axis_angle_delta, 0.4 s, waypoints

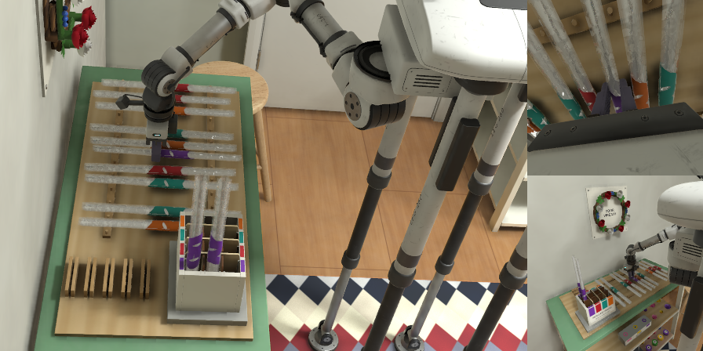R 684 -136 37, 0 0 -100, -2 -100 0, 17. Base. Camera 688 1304 1366, -13 -71 -69, -99 6 13

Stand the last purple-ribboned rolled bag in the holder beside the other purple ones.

position: -3.6 6.7 11.1; rotation: 0.58 -0.58 0.57 25.4; gripper: 1.6
base: 0.0 0.0 0.0
